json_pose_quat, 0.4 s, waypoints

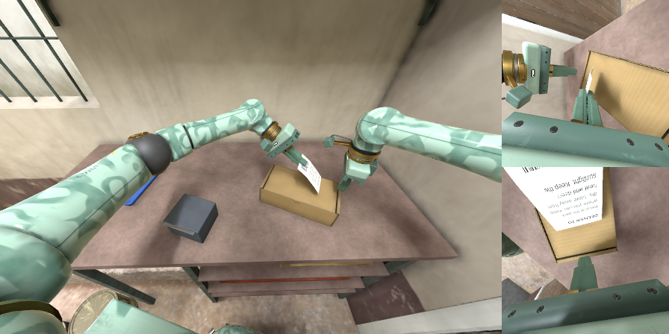R 549 -162 979, 1 0 -100, 99 -15 1, 0. L 568 -27 1028, -12 -79 -60, 9 59 -80, 0. Base. Head 15 43. Camera 147 21 1378, 70 20 -68, 27 -96 0
{"right": {"position": [0.549, -0.162, 0.979], "rotation": [0.001, 0.757, 0.653, 0.004], "gripper": 0.000}, "left": {"position": [0.568, -0.027, 1.028], "rotation": [0.032, -0.065, -0.891, 0.448], "gripper": 0.000}, "base": [0.000, 0.000, 0.000], "head": [0.270, 0.751]}

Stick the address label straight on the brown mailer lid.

{"right": {"position": [0.552, -0.135, 0.977]}, "left": {"position": [0.570, -0.016, 0.996], "rotation": [0.035, -0.065, -0.890, 0.449], "gripper": 0.002}, "base": [0.000, 0.000, -0.001], "head": [0.284, 0.749]}
